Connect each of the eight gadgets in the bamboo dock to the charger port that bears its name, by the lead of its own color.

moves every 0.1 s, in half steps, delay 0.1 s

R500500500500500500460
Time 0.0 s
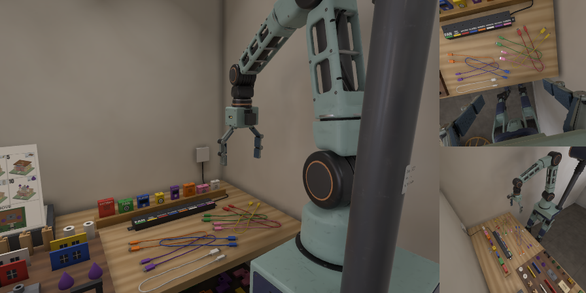C513 R520559452500600500581500559138e551452379

R504506510500504500460
R513514527502510501460
R524528548506518500460
R532538566508528501460
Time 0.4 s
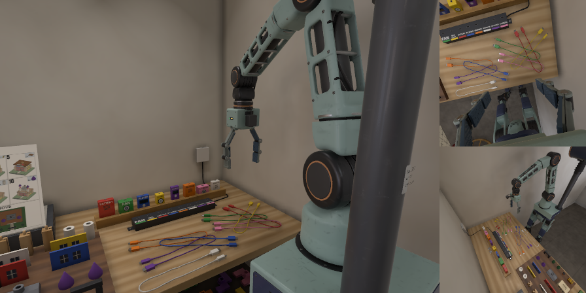C513 R522561456500600501584499555107e550452381

R537548579510538502460
R542554590513546501460
R544558595514548501460
R544562595514548501472
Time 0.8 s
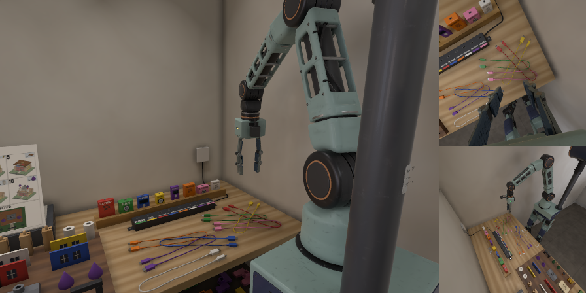C513 R531573477501600509597497523041e548458397

R544566595514548501500
R541568592514548501500
R538572588514548501500
R537578586516548502500
